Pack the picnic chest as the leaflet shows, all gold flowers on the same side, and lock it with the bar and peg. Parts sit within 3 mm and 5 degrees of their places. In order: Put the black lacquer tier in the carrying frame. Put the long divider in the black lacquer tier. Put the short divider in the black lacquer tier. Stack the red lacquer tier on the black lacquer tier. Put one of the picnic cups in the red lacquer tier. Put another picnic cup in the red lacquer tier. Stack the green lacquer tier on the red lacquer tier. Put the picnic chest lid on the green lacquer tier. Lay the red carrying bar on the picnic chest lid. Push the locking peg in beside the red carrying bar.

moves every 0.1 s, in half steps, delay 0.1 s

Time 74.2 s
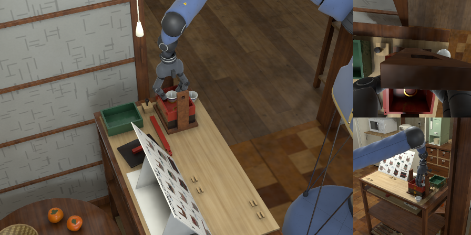C545 R492841633505600502593495537045t500465676i515533678m485532678e557711705

R502486498t500497500i500503500m500503500
R502478498t500498500
R504472497m500502500
R504470499m500502500
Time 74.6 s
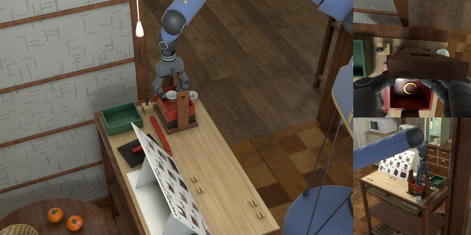C545 R492838633505600502593495537050t500463676i515536678m485535678e558709705

R502480500i500501500
hold
hold
hold
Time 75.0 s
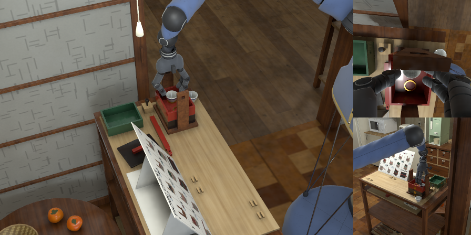C545 R492836633505600502593495537051t500463676i515536678m485536678e558708706

R504466497t500495500i500504500m500504500
R506434499t500489500i500510500m500510500e514468500
R515416508e523458507
R525414517500502500500e531460518
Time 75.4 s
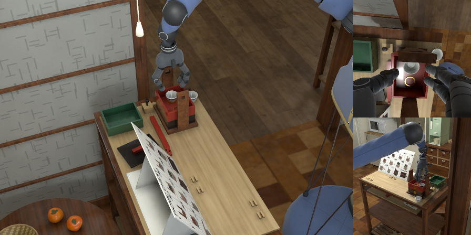C545 R493824634504600502593495537068t500454676i515544678m485544678e562702707

R536414527500506500500m500503500
R546418538502512498500
R555430545500528498500
R557444547500544498500e549488560
